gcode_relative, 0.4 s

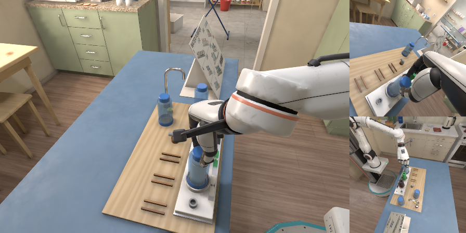R 581 -49 182, 2 1 -100, 49 -87 0, 20, tips 21 39 177, 22 96 178, 10 64 89, -14 61 79, -31 59 72. Base. Camera 543 294 606, 22 -72 -66, -96 -28 -2

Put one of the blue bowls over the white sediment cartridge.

G91 G1 X0.0 Y-0.2 Z-2.0 A0.2 B0.0 C-30.0 S4.7
